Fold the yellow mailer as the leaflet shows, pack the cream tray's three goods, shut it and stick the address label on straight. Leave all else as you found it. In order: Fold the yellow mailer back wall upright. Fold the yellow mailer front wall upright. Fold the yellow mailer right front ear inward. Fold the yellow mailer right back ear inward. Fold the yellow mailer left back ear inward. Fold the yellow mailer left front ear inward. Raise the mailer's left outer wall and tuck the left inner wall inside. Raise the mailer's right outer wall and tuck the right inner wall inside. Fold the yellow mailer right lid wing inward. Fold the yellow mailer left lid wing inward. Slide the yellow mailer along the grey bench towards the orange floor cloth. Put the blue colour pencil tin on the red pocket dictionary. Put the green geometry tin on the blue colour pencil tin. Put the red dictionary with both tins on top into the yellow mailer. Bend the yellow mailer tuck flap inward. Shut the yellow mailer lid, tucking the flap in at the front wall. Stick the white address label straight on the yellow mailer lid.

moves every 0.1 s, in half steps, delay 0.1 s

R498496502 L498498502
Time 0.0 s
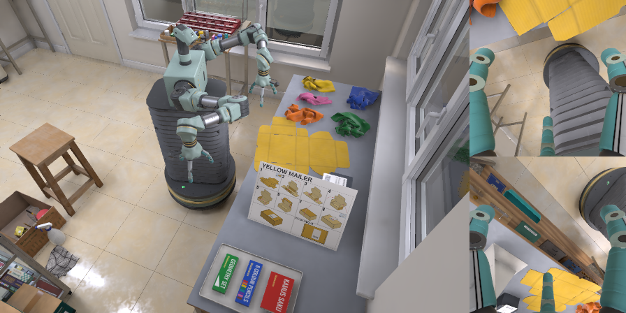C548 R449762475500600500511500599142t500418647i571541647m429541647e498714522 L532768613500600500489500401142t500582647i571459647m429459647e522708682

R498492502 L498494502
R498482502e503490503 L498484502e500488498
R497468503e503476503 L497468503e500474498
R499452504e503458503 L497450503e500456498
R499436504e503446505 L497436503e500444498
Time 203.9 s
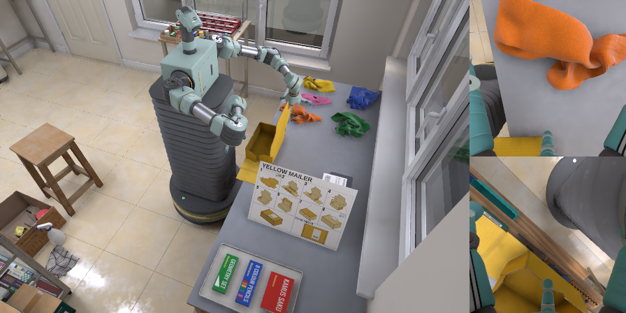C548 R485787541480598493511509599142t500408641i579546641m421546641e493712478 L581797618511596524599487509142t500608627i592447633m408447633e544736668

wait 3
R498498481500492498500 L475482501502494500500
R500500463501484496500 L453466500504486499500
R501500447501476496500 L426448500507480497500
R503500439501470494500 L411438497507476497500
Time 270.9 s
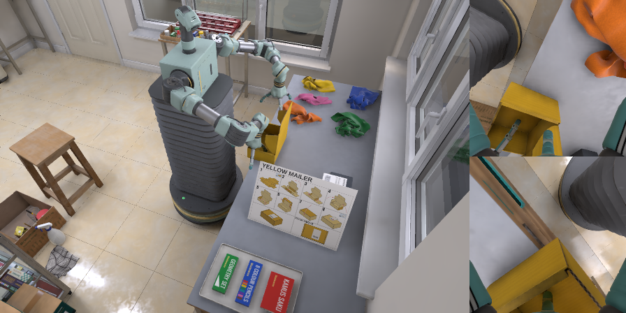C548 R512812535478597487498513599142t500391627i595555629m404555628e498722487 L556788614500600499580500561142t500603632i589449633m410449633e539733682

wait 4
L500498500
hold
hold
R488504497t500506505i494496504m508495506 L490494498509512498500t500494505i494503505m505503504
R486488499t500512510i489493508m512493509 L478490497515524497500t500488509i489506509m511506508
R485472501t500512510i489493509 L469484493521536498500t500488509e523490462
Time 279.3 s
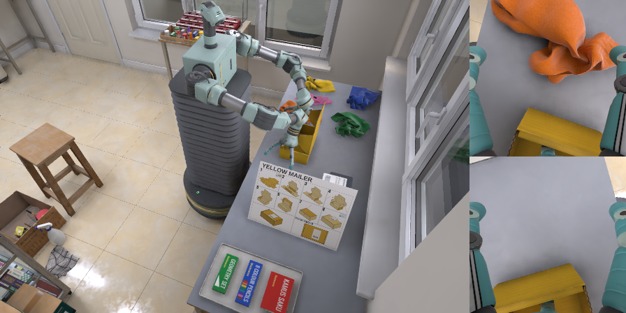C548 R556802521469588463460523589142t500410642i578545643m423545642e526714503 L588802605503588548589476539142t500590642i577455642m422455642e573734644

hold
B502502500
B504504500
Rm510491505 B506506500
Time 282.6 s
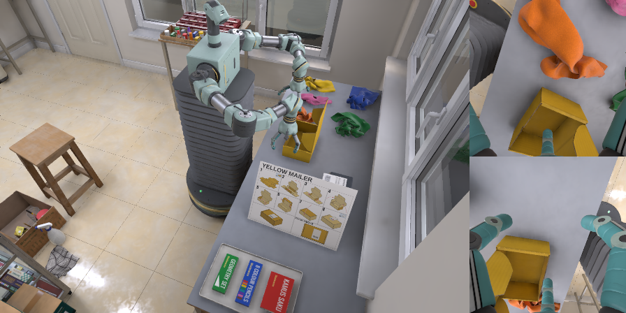C548 R557766514495599490424503565122t500441646i549529646m421546641e505698477 L582778620502600509578493562142t500602633i588449634m412449634e577724683

R544356493509472498500t500504501i483490499m517490507 L519416537478478497500
R544356493509472496500t500498500i501500500m506496504 L526412530480480498500
R544356493511472496500t500503500m506496503 L527410526480480498500
R544354493511472496500m508495500 L525414524482482498500
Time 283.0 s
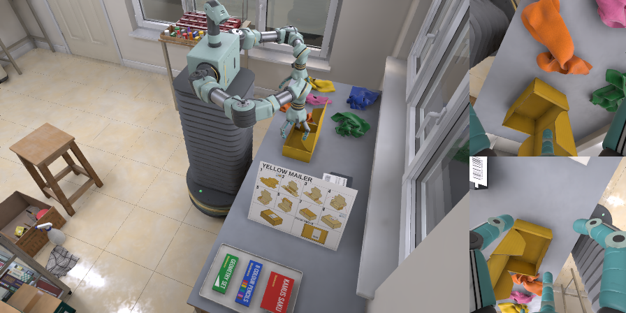C548 R564744513498600495415501553109t500441647i542524647m431540646e505687479 L585766626503600497570500572142t500602633i588449634m412449634e573718695

R542356495511472496500t500497500m511494500 L524418522484482499500
R535378498509476498500t500499500i501501500m510494500 L518432518486486497500
R525408499507482497500t500501500m510494500 L515446514488488497500
R515444499t500502500m510494500 L508466508
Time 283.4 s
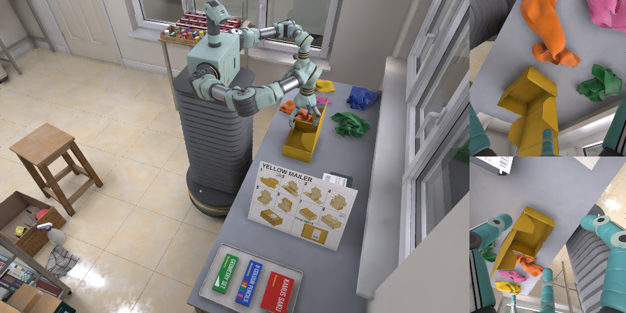C548 R571724512500600500408500540106t500440647i549528647m442533647e507677483 L589754629505599488563506577142t500602633i588449634m412449634e571711702

Rm504498500
Rt500501500m504498500
Rt500509500i485491499m514492500
Rt500501500i501500500m502499500
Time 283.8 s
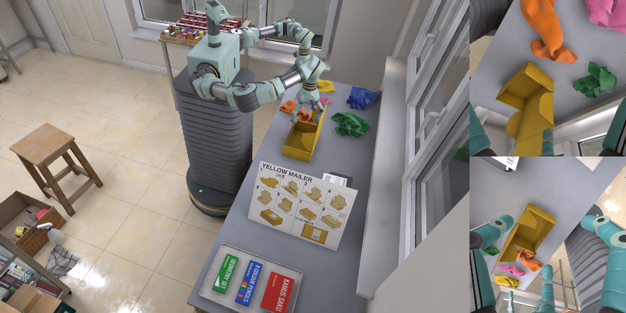C548 R572719512500600502407500537099t500442647i549528647m449529647e508674485 L590752629506599486561508579142t500602633i588449634m412449634e569709704

Rt500507500i492495500m509495500
Rt500496500i507504500m495503500
Ri505503500
R496498499 L496496501
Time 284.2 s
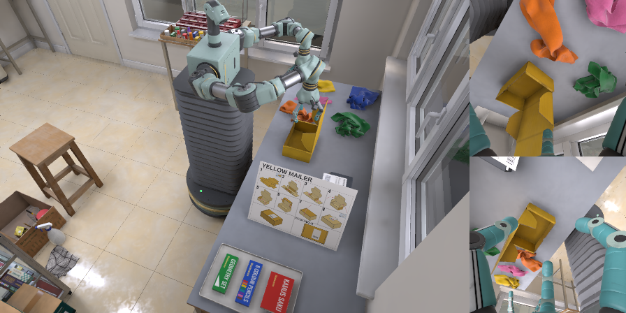C548 R572719512500600501407500537088t500446647i544525647m455526647e508674485 L590752629506599486561508579142t500602633i588449634m412449634e569709704

hold
hold
R496498499
hold
R496498499
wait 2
R496502499 L498502500e504514493
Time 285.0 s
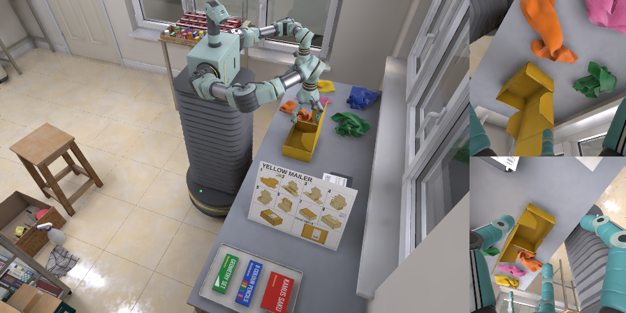C548 R572719512500600501407500537097t500443647i549528647m451528647e508674485 L590751629506599486561508579142t500602633i588449634m412449634e569709704

R496514499e505518503 L498514500e503526495
R496532499e505538503 L496532499e503544495
R498552500e505554503 L496552501e503558495
R498566500e508568502 L498566502e501568496
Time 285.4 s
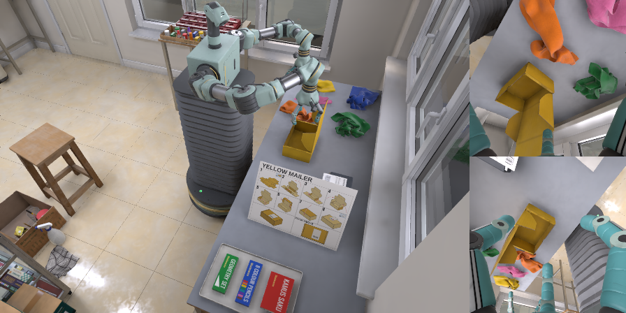C548 R572722512500600501407500537097t500443647i549528647m451528647e507676485 L590754629506599486561508579142t500602633i588449634m412449634e569712704

R498568500e506570501 L498568500e501568496
R498564502e506568501 L498564500e501566496
R496558501e505564503 L498558500e503562497
R496548501e505558505 L496548499e503556495
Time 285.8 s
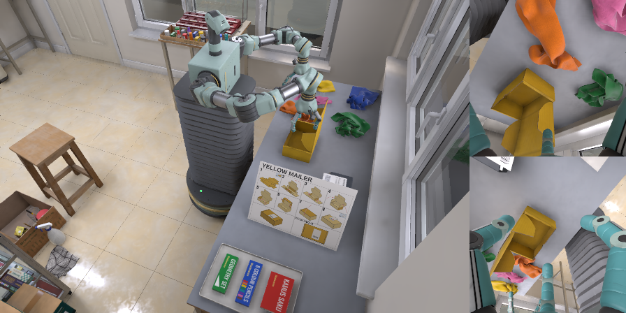C548 R572733512500600501407500537097t500443647i549528647m451528647e508686485 L590765629505599486561508579142t500602633i588449634m412449634e569722704

R496532501e505542507 L498532500e501542494
Re507526508 Le501524494
hold
hold
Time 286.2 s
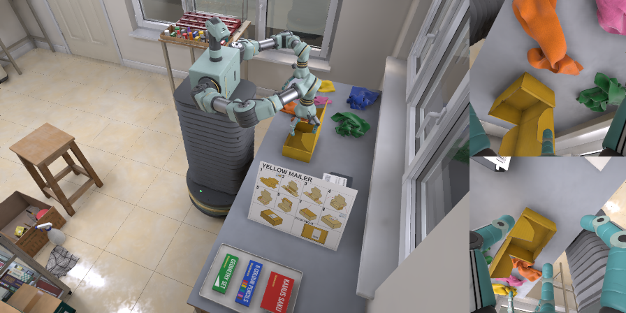C548 R572738512500600501407500537097t500443647i549528647m451528647e507693485 L590771629506599486561508579142t500602633i588449634m412449634e569729704

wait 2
R498500500
B500495500
B500487500
B500478500
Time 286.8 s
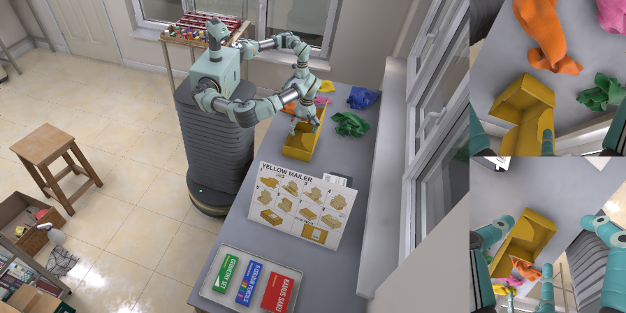C548 R572738512500600501407500537097t500443647i549528647m451528647e507693485 L590771629505599486561508579142t500602633i588449634m412449634e569729703

L493494492 B500470500
B500461500
B500453500
B500447500
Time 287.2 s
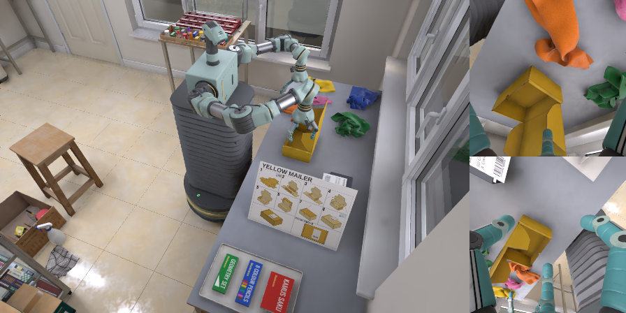C548 R568738501500600501407500538097t500443647i549528647m451528647e503694473 L586771618505599486561508579142t500602633i588449634m412449634e565729692

B500442500
B500437500
B500432500
B500429501
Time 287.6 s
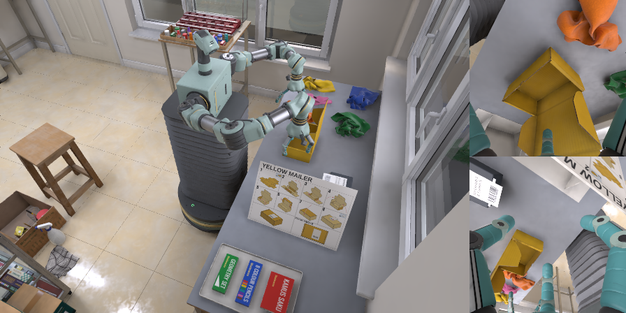C548 R560738479500600501407500537097t500443647i549528647m451528647e495693452 L577771597505599486561508579142t500602633i588449634m412449634e557729670

B500426501
B500425500
B500425500
B500427500
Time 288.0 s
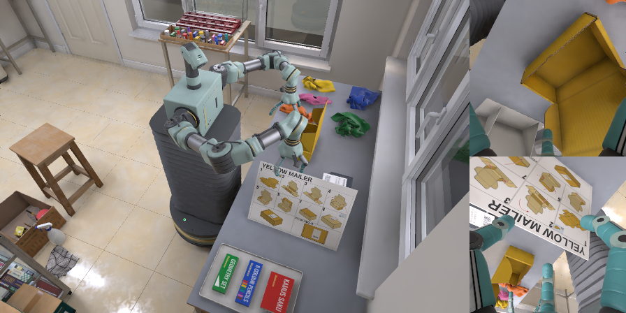C548 R549738451500600501407500537097t500443647i549528647m451528647e484693424 L566771568506599486561508579142t500602633i588449634m412449634e546729642

B500429500
B500433500
B500437500
B500442500
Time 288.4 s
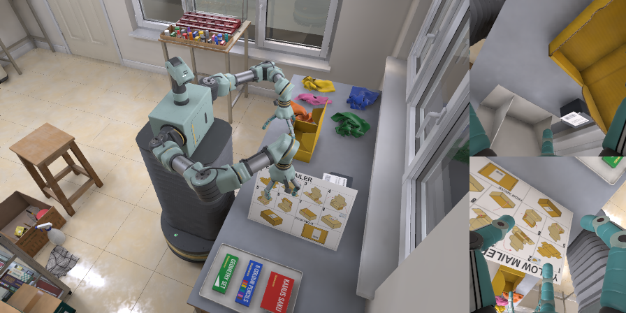C548 R538738423500600502407500537097t500443647i549528647m451528647e474693396 L556771541506599486561507579142t500602633i588449634m412449634e535729615

B500448500
B500455500
B500462500
B500470500
